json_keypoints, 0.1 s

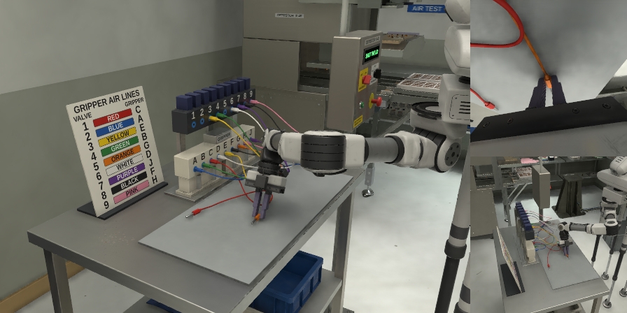R 683 57 23, 7 41 -91, -99 14 -2, 13. Base. Camera 347 1189 652, 32 -88 -35, -94 -34 0
{"arm": {"points": [674.5, 8.0, 132.4, 699.5, 54.7, 23.5, 667.0, 59.3, 22.9]}, "base": [0.0, 0.0, 0.000]}

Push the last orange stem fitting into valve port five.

{"arm": {"points": [671.8, 4.2, 134.5, 690.8, 51.5, 25.4, 671.0, 54.3, 25.0]}}
